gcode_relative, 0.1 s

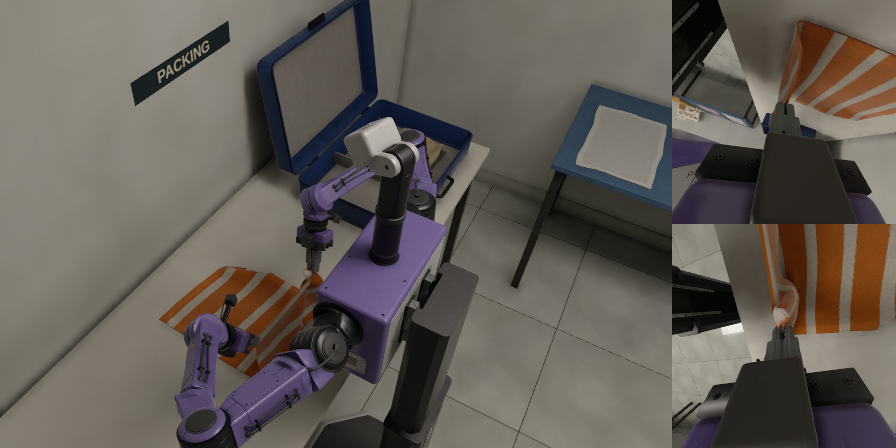R 304 -132 201, -18 35 -92, 98 -2 -20, 5. L 310 162 198, -17 -62 -77, 98 -2 -20, 2. Base. Camera -265 884 1535, 32 -64 -70, -87 -49 5

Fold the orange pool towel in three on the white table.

T1 G91 G1 X0.8 Y-0.1 Z-9.3 A-0.3 B0.6 C0.1 S4.2
T2 G91 G1 X1.8 Y0.5 Z-10.1 A0.4 B0.6 C-0.1 S0.3
